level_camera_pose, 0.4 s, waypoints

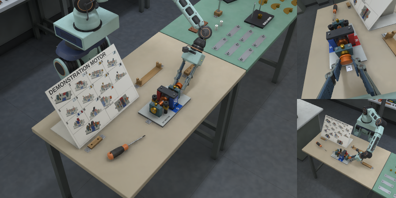R 161 1244 1354, -42 74 -53, -79 0 62, 38. Base. Camera 1301, 0 71 71, 100 0 0
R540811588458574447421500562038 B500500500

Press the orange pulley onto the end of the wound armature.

R538811586458574447421500562028
